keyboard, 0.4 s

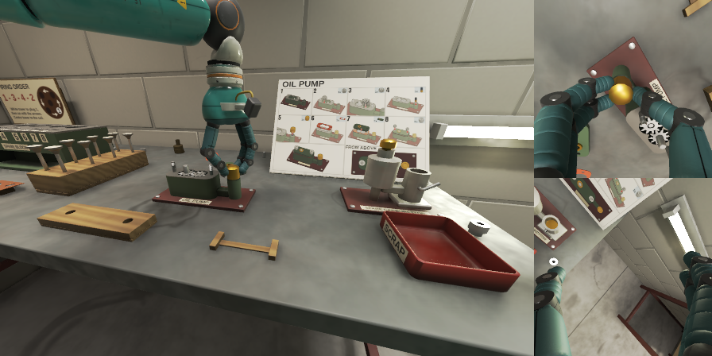R 403 -113 283, 19 82 53, 69 -50 53, 126, tips 0 -75 146, 12 74 147, -12 74 147. L -72 124 344, -1 100 0, -75 -1 -66, 17, tips 0 17 145, 12 -18 146, -12 -17 146. Base. Camera 1021, 0 39 92, 100 0 0

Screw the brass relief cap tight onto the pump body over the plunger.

L> i1 q18 z7 thumb 0 11 2 index 0 -9 1 middle 0 -9 2
